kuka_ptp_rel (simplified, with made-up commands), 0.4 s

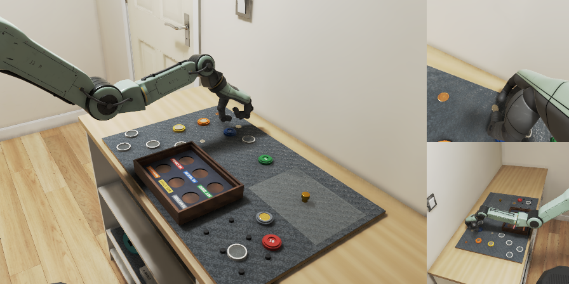R joints 4 39 61 -16 -64 26, 831 -86 36, 3 -1 -100, 89 -46 3, 13, tips 22 34 129, 23 79 130, 8 52 89, -13 49 80. Torso joints 620. Base. Camera -34 -903 674, 58 62 -52, 74 -67 1

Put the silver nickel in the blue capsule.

PTP_REL {A1 0.47, A2 1.97, A3 -4.35, A4 -1.40, A5 1.71, A6 2.74}
GRIP(12.6)
